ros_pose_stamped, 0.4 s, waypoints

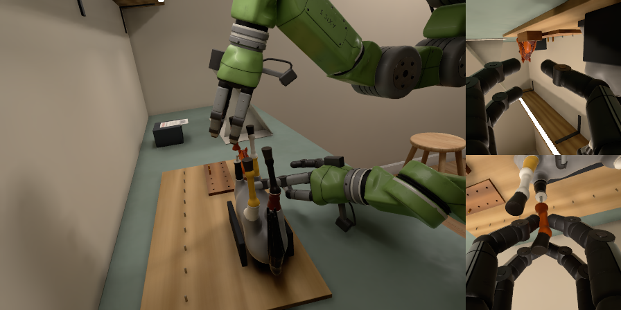R 614 -202 208, 32 -15 -94, 43 90 0, 5, tips 18 -10 146, 18 11 146, -18 6 145, -18 -4 145. L 492 -208 79, 35 -91 -22, 94 35 8, 21, tips 18 4 145, 18 -33 147, -18 -33 146, -18 108 124. Base. Camera 733 260 359, -24 -89 -38, -94 31 -12
right_pose: {position: {x: 0.6140, y: -0.2025, z: 0.2076}, orientation: {x: 0.219, y: 0.959, z: -0.039, w: 0.174}}
right_gripper: {position: 0.0049}
right_thumb: {thumb_x: 0.0183, thumb_y: -0.0096, thumb_z: 0.1463}
right_index: {index_x: 0.0184, index_y: 0.0113, index_z: 0.1463}
right_middle: {middle_x: -0.0184, middle_y: 0.0061, middle_z: 0.1454}
right_ring: {ring_x: -0.0184, ring_y: -0.0042, ring_z: 0.1455}
left_pose: {position: {x: 0.4918, y: -0.2079, z: 0.0785}, orientation: {x: 0.466, y: 0.626, z: -0.332, w: 0.530}}
left_gripper: {position: 0.0212}
left_thumb: {thumb_x: 0.0184, thumb_y: 0.0043, thumb_z: 0.1451}
left_index: {index_x: 0.0184, index_y: -0.0329, index_z: 0.1468}
left_middle: {middle_x: -0.0184, middle_y: -0.0328, middle_z: 0.1465}
left_ring: {ring_x: -0.0184, ring_y: 0.1078, ring_z: 0.1239}
base: {forward: 0.0000, left: 0.0000, turn_left: 0.000}

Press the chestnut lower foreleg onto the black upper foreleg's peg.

right_pose: {position: {x: 0.6153, y: -0.2020, z: 0.2042}, orientation: {x: 0.206, y: 0.962, z: -0.037, w: 0.175}}
right_gripper: {position: 0.0000}
right_thumb: {thumb_x: 0.0183, thumb_y: 0.0063, thumb_z: 0.1385}
right_index: {index_x: 0.0184, index_y: -0.0111, index_z: 0.1355}
right_middle: {middle_x: -0.0184, middle_y: -0.0143, middle_z: 0.1343}
right_ring: {ring_x: -0.0184, ring_y: 0.0166, ring_z: 0.1335}
left_pose: {position: {x: 0.4906, y: -0.2072, z: 0.0658}, orientation: {x: 0.447, y: 0.642, z: -0.355, w: 0.513}}
left_gripper: {position: 0.0217}
left_thumb: {thumb_x: 0.0184, thumb_y: 0.0048, thumb_z: 0.1453}
left_index: {index_x: 0.0184, index_y: -0.0330, index_z: 0.1467}
left_middle: {middle_x: -0.0184, middle_y: -0.0331, middle_z: 0.1467}
left_ring: {ring_x: -0.0184, ring_y: 0.1061, ring_z: 0.1257}
base: {forward: 0.0001, left: 0.0002, turn_left: 0.000}
